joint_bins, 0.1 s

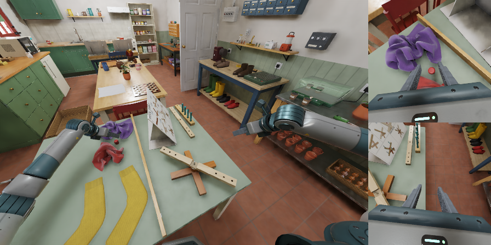R joints 43 79 -43 135 -122 71 48, 543 -389 223, 58 8 -81, 14 -99 0, 54. L joints 44 40 -35 81 -129 69 3, 790 360 74, 53 -17 -83, -30 -95 1, 57. Torso joints 727. Base. Head -10 40. Camera 139 -15 682, 75 -13 -65, -17 -98 0

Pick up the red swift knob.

128 128 128 128 128 128 128 107 128 128 128 128 128 128 128 113 128 128 128 128 128 128
